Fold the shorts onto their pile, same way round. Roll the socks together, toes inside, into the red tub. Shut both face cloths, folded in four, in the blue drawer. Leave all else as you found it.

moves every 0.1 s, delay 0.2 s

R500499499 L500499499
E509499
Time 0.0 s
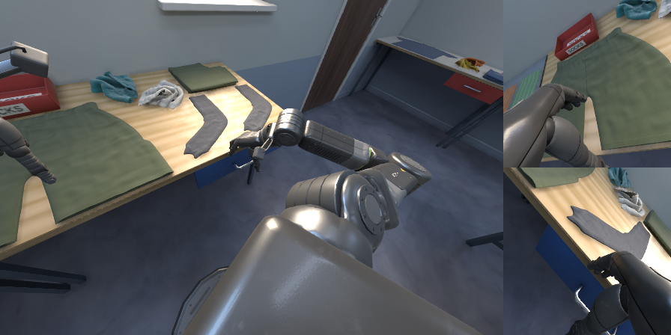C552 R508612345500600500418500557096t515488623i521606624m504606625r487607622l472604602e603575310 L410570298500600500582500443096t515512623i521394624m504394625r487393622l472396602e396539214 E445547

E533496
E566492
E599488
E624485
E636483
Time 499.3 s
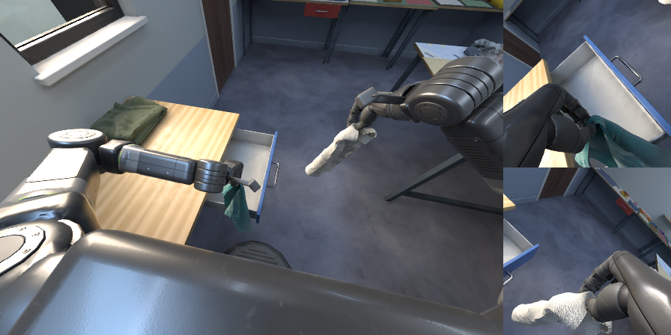C558 R570583336500599510503490599000t505541622i518553625m504559627r487551622l472550609e626570262 L486636320498600495472495404000t517455622i516440626m504444625r487450622l472447609e401578310 E511557

L501511512506500498500e500504498
L500512512507500498500e500504498
L501511511506500498500
L500507507504500499500
L500502502
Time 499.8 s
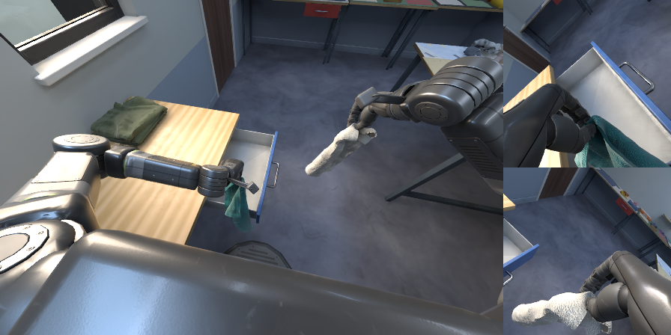C558 R570583336500599510503490599000t505541622i518553625m504559627r487551622l472550609e626570262 L487642327502600506473507404000t517455622i516440626m504444625r487450622l472447609e401580308 E511557

hold
hold
hold
hold
hold
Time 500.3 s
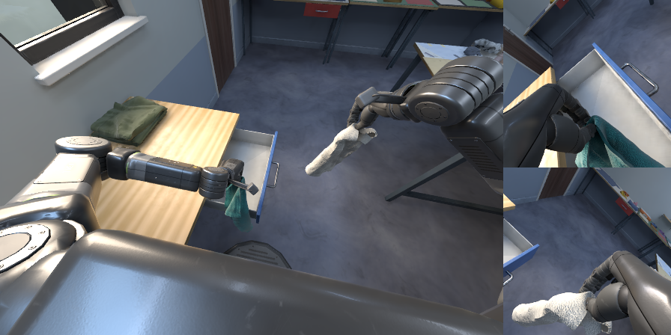C558 R570583336500599511503489599000t505541622i518553625m504559627r487551622l472550609e626570262 L487644329502600509473509404000t517455622i516440626m504444625r487450622l472447609e401581308 E511557

hold
hold
hold
hold
hold
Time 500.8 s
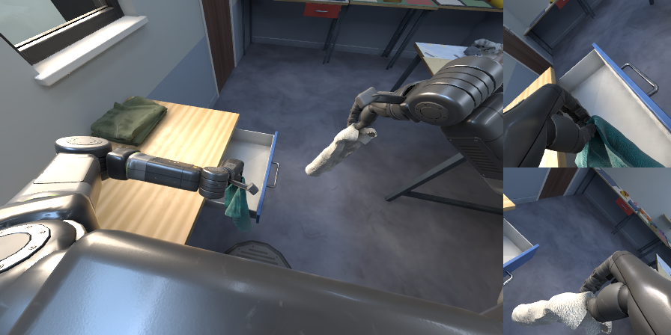C558 R570583336500599510503490599000t505541622i518553625m504559627r487551622l472550609e626570262 L487644329502600509473509404000t517455622i516440626m504444625r487450622l472447609e401581308 E511557

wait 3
L500488502
L501477504501499499500
L501470506
L501471505501499500500
L500470506502499500500e500485507
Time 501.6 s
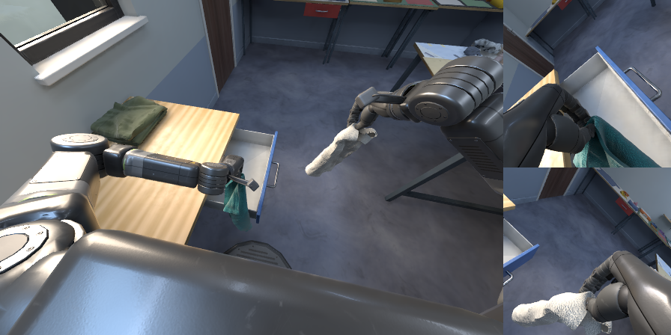C558 R570583336500599510503490599000t505541622i518553625m504559627r487551622l472550609e626570262 L487637330503600509473510404000t517455622i516440626m504444625r487450622l472447609e401579309 E511557

L501471506
L500471507501499500500
L500471506501499500500
L500471506
L500470507502499499500
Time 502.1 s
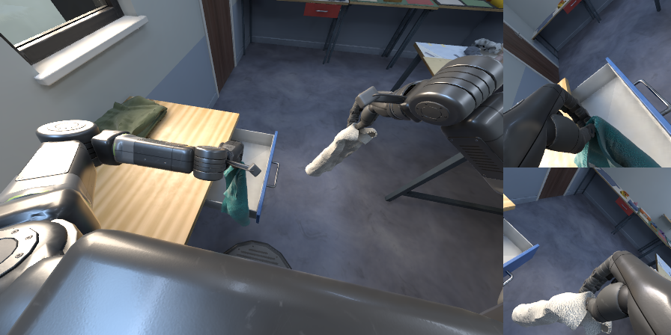C558 R570582336500599510503490599000t505541622i518553625m504559627r487551622l472550609e626569262 L487623333503599511475512404000t517455622i516440626m504444625r487450622l472447609e401573311 E511557

L500470507e500485504
L500470507e500484504
L500470508502499500500e501483505
L499469510503499500500e499482504
L499467510503500499500
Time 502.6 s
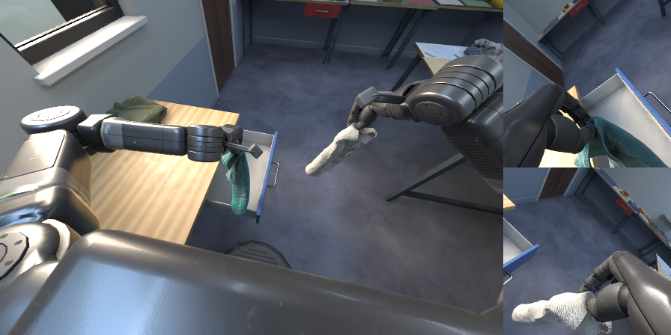C558 R570583336500599510503489599000t505541622i518553625m504559627r487551622l472550609e626570262 L488609337504599513476514404000t517455622i516440626m504444625r487450622l472447609e401566313 E511557

L498466511504500499500
L497466511504500499500
L496466512503500499500
L495466512503500499500
L495468512504500499500
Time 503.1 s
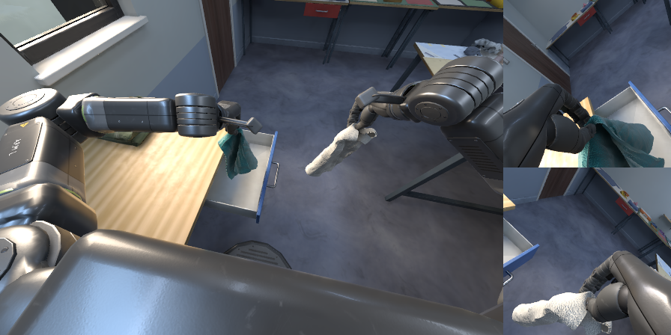C558 R570583336500599510503490599000t505541622i518553625m504559627r487551622l472550609e626570262 L487592344505598519477520405000t517455622i516440626m504444625r487450622l472447609e400558314 E511557

L494471511504500499500
L493474510503500499500
L491477509503500499500
L490481507503500500500e492490494
L488484506503500500500
